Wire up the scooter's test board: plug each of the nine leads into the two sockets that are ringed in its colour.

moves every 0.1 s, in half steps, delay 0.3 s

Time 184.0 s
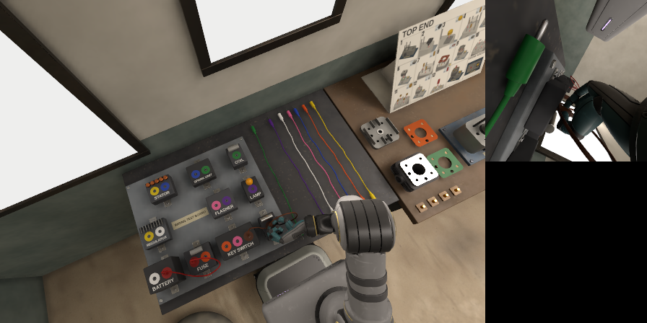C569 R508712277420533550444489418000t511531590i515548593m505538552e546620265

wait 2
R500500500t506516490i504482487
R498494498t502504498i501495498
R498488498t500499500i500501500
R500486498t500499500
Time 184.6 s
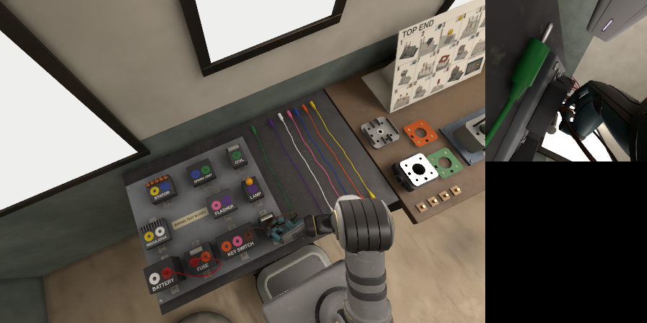C569 R508712277420533550444489418000t509531590i515548593m505538552e546621266

R500476500t500498500i500502500
R500466498t500498500i500502500
R500466500t501496499i499505499m500499502
R502474500t503496500i499504499m500499506
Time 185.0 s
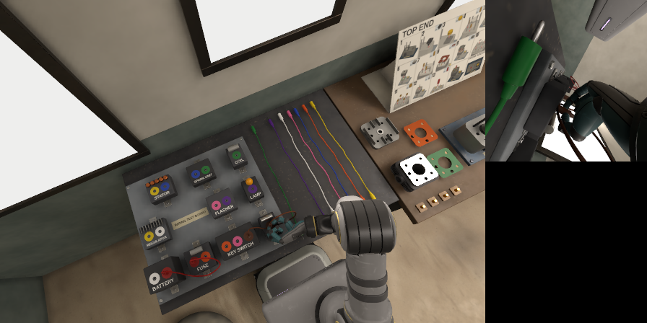C569 R508711277420533550444489418002t510529590i515549593m505538552e546619264

R502484500t504499501i500502499m500498506
Rt503500501m500499506
Rm500500505
Rt501502500i500496500
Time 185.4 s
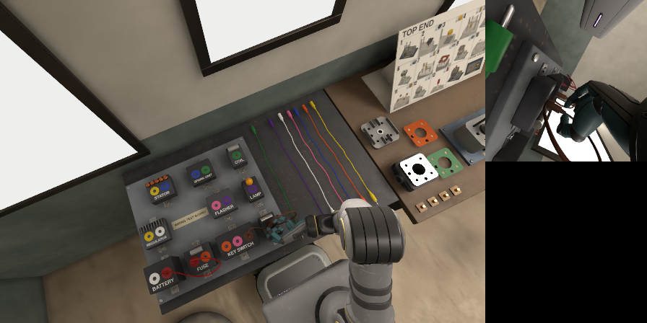C569 R508706276420533550444489418007t511526590i515553593m505537554e547615260

Rt501504500i500494500
hold
Ri501494499
Rt500502500i501494499
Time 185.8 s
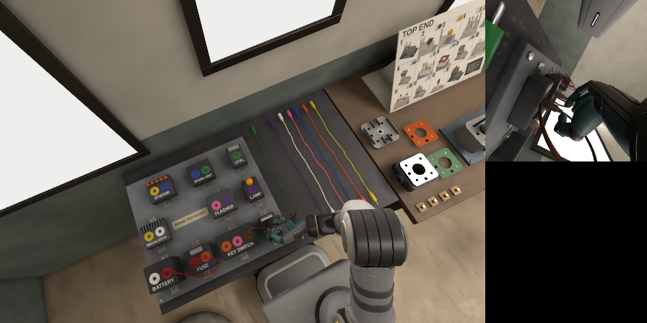C569 R508705276420533550444489418006t514526591i515553592m505537561e547614260

Rt500502500i501495499
Rt500503500i500496500
Rt500504500i500498500
Rt500501499i500499499
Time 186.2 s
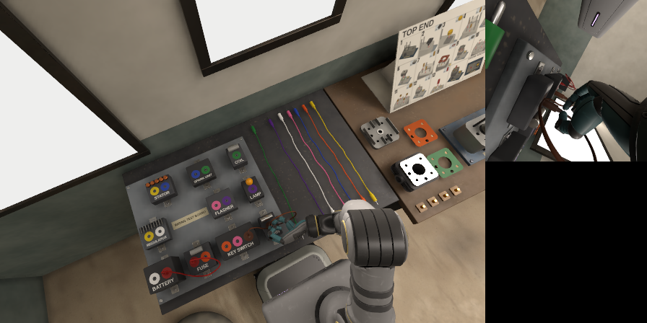C569 R508705276420533550444489418000t515529591i516546592m505537562e547614260

R500506502t501503497i501497497m500500499
R500512502t501505496i501494496m500500497
R500518502
R500522502m500500497
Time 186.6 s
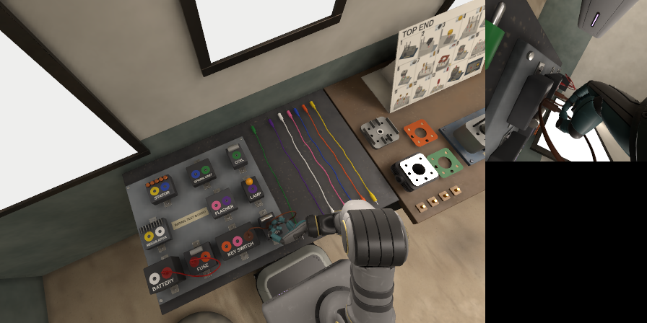C569 R508705276420533550444489418000t514531591i516544592m505537562e547614260

R498522500t501503499i500498499m500500497
R498524500i500498500
Rm500500498
R496524501
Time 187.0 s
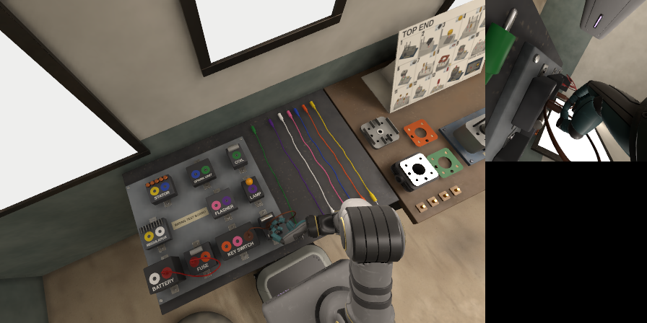C569 R509707276420533550444489418000t514532589i516541590m506537559e547616261

hold
hold
R496502503500500500500
hold
hold
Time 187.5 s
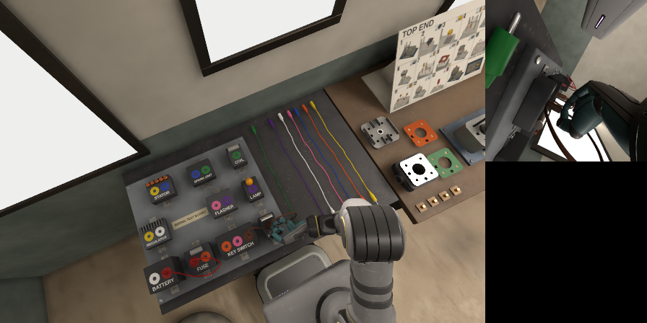C569 R509707276420532550444489418000t515533589i516542590m506537556e547617262

R498502502
hold
R498502502505498497500t500502500i500499500m500500501
R498500502515494491500t500497501i499505501m500500502
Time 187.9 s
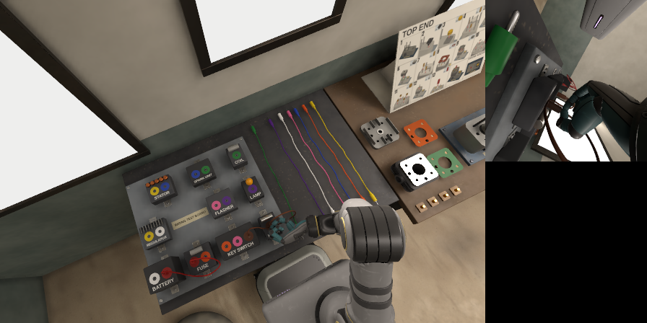C569 R509707276420532550444489418000t515532589i516541590m506537556e547616261

R498500502518492488500t500492502i498512501
Rt500491501i498514501m500498504
R496504503i498513501m500499503
R493514505i499506501m500500504
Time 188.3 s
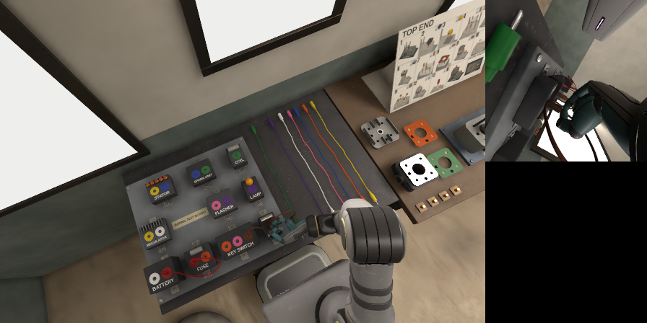C569 R509707276420532550445494416000t514531590i516543590m506537557e547616261

R491520506
R493520505i500499500
R496514503
hold
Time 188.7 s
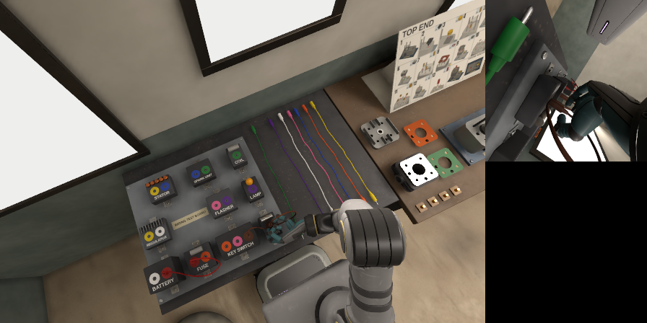C569 R508708277420532550447499415010t514523591i514557592m506536561e546615260

hold
hold
hold
Rt500505499i500495500
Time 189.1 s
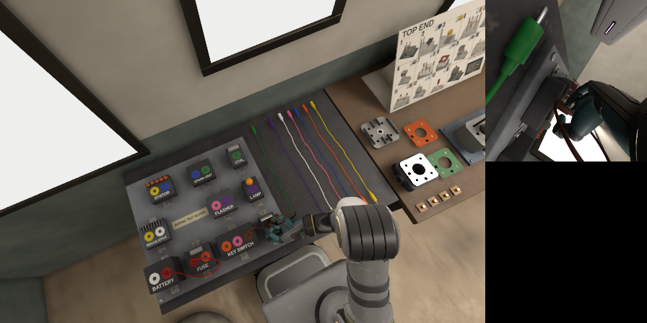C569 R507711277420532550447499415010t514523591i514556591m506536562e546617262

hold
Rt500504500
Rt500502500i500495500
Ri500495500
Rt500501500i500497500
Rt501502498i501496497
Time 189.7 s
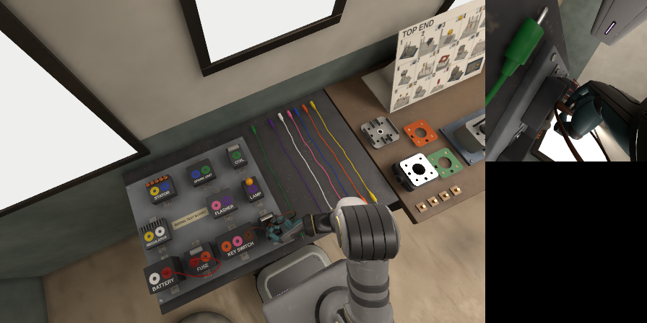C569 R507711277420532550447499415004t514527590i515551592m506536562e546617262

Rt502512493i503487491m500500498
Rt503521486i505480484m500500497
Rt503522485i505479483
R502498502t503523485i505478483m500500497
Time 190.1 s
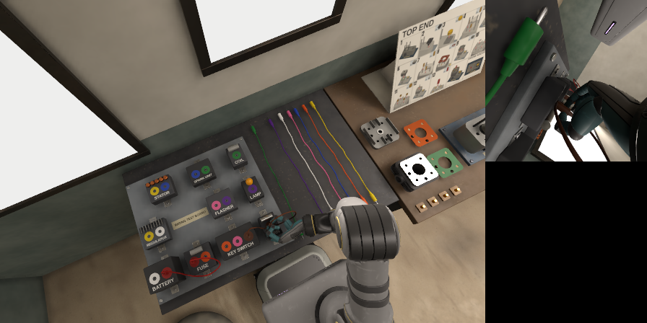C569 R507711277420532550447499415002t515528591i515549592m506536562e546617262

R502492502t503522486m500500497
R502488502
R502482502m500500497
R502478500
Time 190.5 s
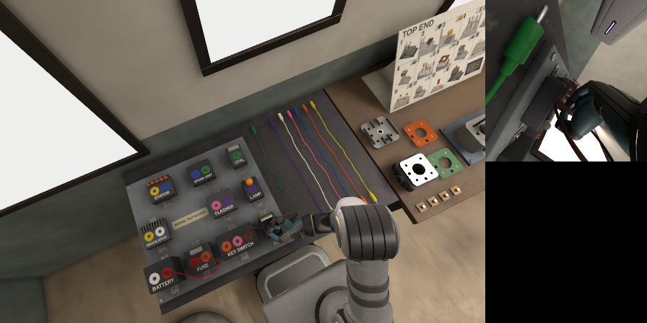C569 R507711277420532550447499415000t515530589i516547590m506536559e546617262

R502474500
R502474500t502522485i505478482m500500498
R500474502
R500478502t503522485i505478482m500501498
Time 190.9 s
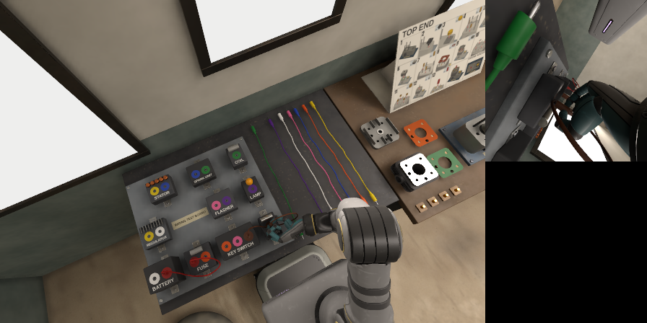C569 R507708277420532550447499415000t516530589i516547591m506536556e546615260

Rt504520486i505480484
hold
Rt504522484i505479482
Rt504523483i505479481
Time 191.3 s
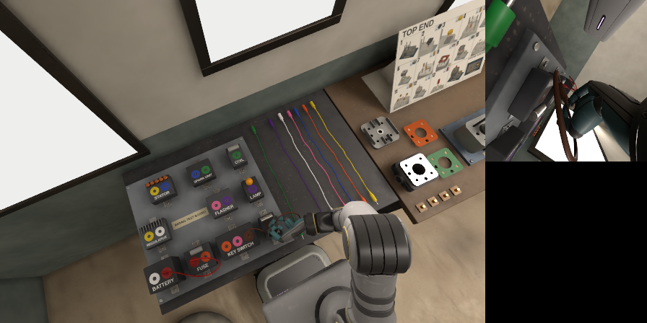C569 R507704277420532550447499415000t515534588i516542589m506537554e547612257

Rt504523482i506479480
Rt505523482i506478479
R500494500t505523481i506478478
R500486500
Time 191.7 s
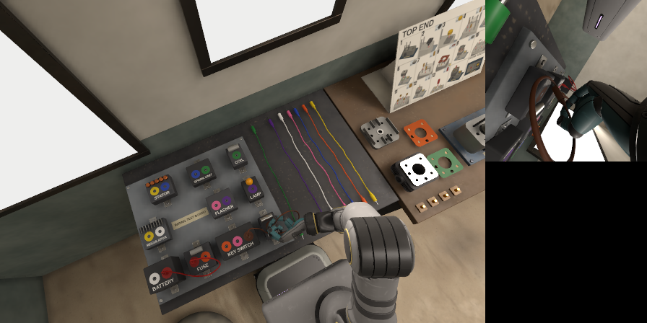C569 R507704277420532550447499415000t515535589i516541591m506537553e547611256

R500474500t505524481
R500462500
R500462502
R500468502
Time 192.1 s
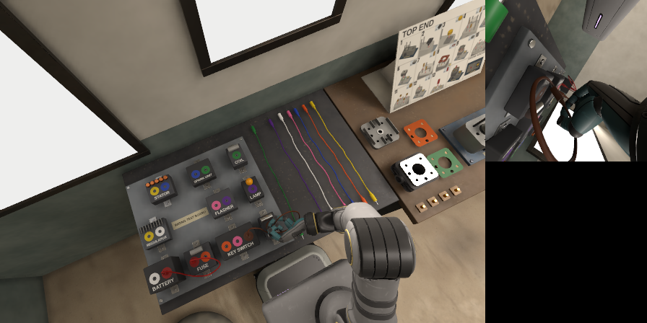C569 R507703277420532550447499415000t515535590i516541591m506537553e547611255

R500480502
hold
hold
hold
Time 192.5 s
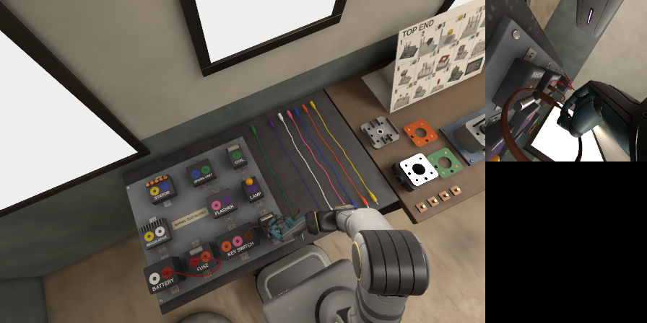C569 R507697277420532550447499415000t515535590i516542592m506537553e548607250

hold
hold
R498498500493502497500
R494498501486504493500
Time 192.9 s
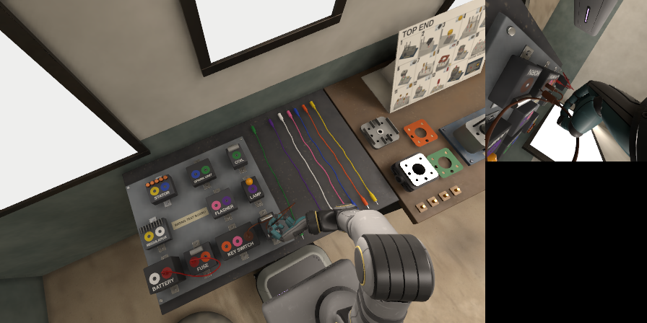C569 R507696277420532550447499415000t515535590i516542592m506537553e549606249

R488494502473506485500
R478492502459510478500
R466492505445516470500
R454492505438520465500
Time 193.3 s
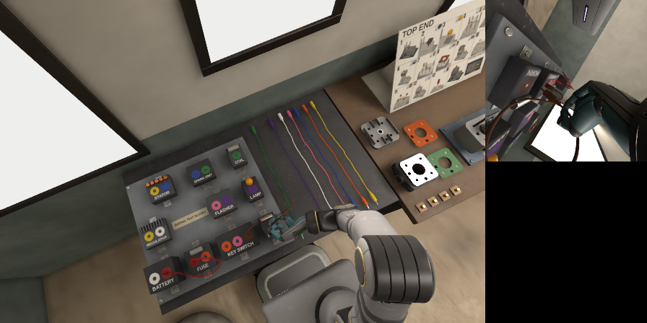C569 R507696277421535550446498416000t515535590i516542592m506537553e549606248

R438490506433526462500
R425490505433530462500
R411492505435536462500
R401492505438538463500
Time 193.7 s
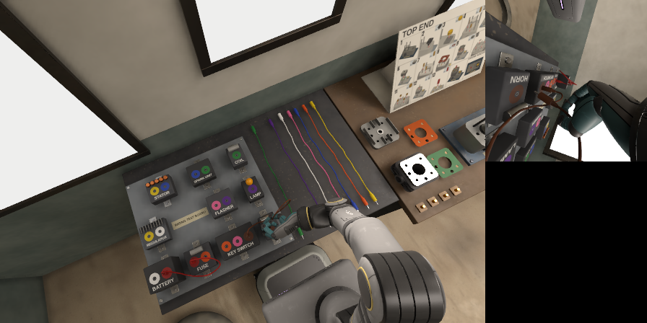C569 R503696278431558543439485422000t515535590i516542592m506537553e548602241

R393494507438542465500
R387494506440546465500
R383496507442552467500
R381500507445556470500
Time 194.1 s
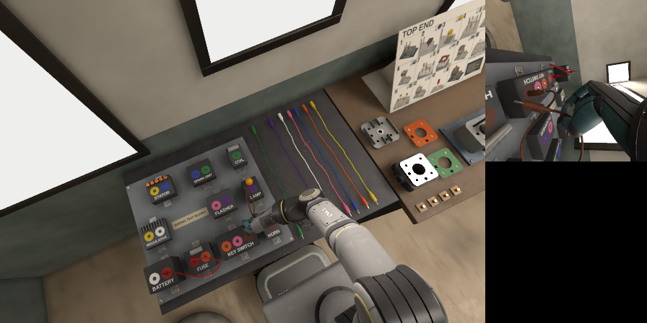C569 R490696278453584527423475442000t515535590i516542592m506537553e545601236

R381508507448558474500
R385518506449562478500
R393534507451564479500
R405550506452566483500
